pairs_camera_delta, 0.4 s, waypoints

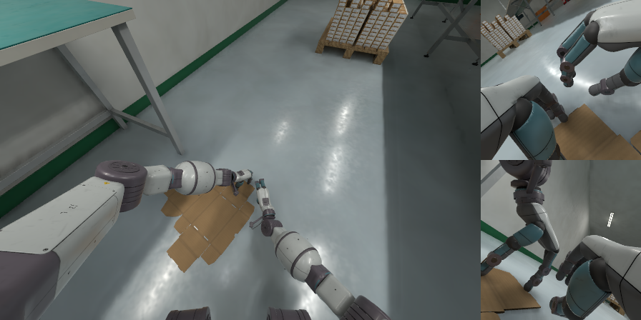R 109 166 973, -8 -29 95, -7 -95 -30, 33, tips 22 31 153, 30 84 155, 5 85 155. L 29 150 1026, 6 52 85, -76 58 -30, 88, tips 18 18 150, 31 -80 157, 5 -103 157. Base. Head 0 55. Camera 949, 0 -57 -82

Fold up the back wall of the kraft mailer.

R: position x=+2 y=+8 z=+19 rotation rx=+0.3 ry=+5.0 rz=+6.8 grip=+1 index index_x=+0 index_y=+0 index_z=+0 middle middle_x=+0 middle_y=+0 middle_z=+0 | L: position x=-3 y=+7 z=+9 rotation rx=+1.8 ry=+2.1 rz=-0.4 grip=-15 thumb thumb_x=-4 thumb_y=-5 thumb_z=+1 index index_x=-1 index_y=+10 index_z=-3 middle middle_x=+0 middle_y=+0 middle_z=+0 | base forward=+0 left=+0 turn_left=+0.0 | head pan=+0.0 tilt=-0.1
